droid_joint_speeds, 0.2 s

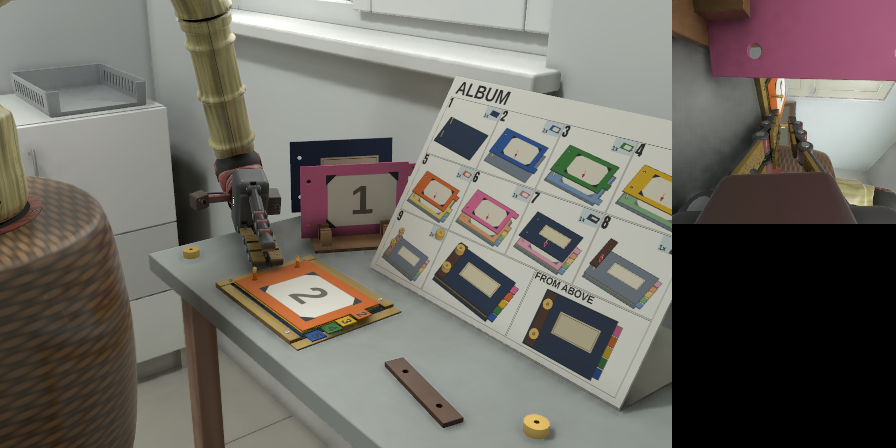R joints -26 56 30 78 141 -93 -103, 427 -2 34, -41 -90 -15, -1 -16 99, 13. Torso joints 199. Base. Camera -108 -814 452, 59 72 -37, 77 -63 0

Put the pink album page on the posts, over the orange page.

[-0.10, -0.36, 0.09, 0.28, -0.07, 0.26, 0.24, 0.90, 0.000, 0.000, 0.000, 0.00]
